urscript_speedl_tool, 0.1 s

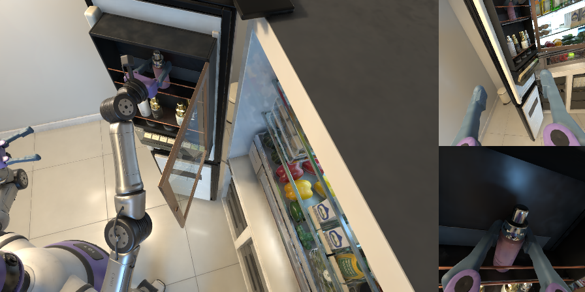R -157 574 571, 39 15 91, 92 1 -39, 33. L -614 793 405, 88 9 47, 46 6 -88, 100. Camera 862, 4 89 46, 100 -4 0

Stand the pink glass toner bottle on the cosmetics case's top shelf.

speedl(in_tool([0.000, -0.001, 0.000, 0.00, 0.00, 0.00]), a=5) # right
rq_move(255) # right
speedl(in_tool([0.000, 0.000, -0.001, 0.00, 0.00, 0.00]), a=5) # left
rq_move(0) # left
